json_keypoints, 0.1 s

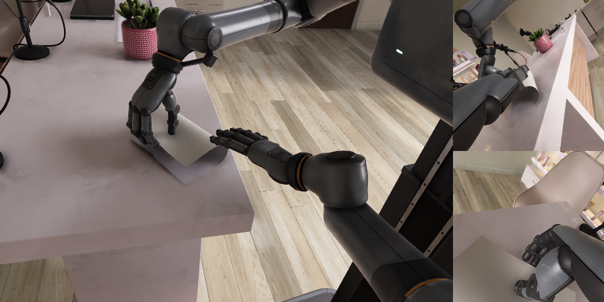R 439 -314 985, -16 5 -99, 89 43 -12, 33, tips 17 22 124, 26 71 125, 6 71 125, -15 72 121. L 287 -174 954, 21 -38 -90, -35 83 -43, 28, tips 57 -103 74, 33 -142 96, 6 -153 101, -22 -144 97. Camera 554 279 1419, -33 -72 -62, -93 35 9
{"right": {"points": [458.3, -319.8, 1103.3, 415.1, -325.0, 988.4, 462.5, -302.2, 981.8], "thumb": [16.9, 22.0, 123.6], "index": [25.8, 71.5, 124.5], "middle": [5.6, 71.5, 124.6], "ring": [-14.8, 71.9, 121.2]}, "left": {"points": [261.4, -128.6, 1061.9, 278.3, -153.9, 943.4, 295.2, -193.7, 964.0], "thumb": [57.4, -103.2, 73.7], "index": [33.3, -142.4, 96.1], "middle": [5.6, -152.9, 101.4], "ring": [-21.9, -144.1, 96.9]}}

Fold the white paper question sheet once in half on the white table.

{"right": {"points": [458.2, -319.4, 1103.2, 415.5, -324.4, 988.1, 462.7, -301.6, 981.7], "thumb": [17.0, 22.3, 123.9], "index": [25.8, 71.0, 125.0], "middle": [5.6, 70.6, 124.2], "ring": [-15.2, 72.2, 121.2]}, "left": {"points": [269.9, -177.8, 1060.7, 293.5, -201.8, 943.1, 311.1, -240.9, 964.3], "index": [33.4, -142.3, 96.3], "ring": [-21.7, -143.8, 97.2]}}
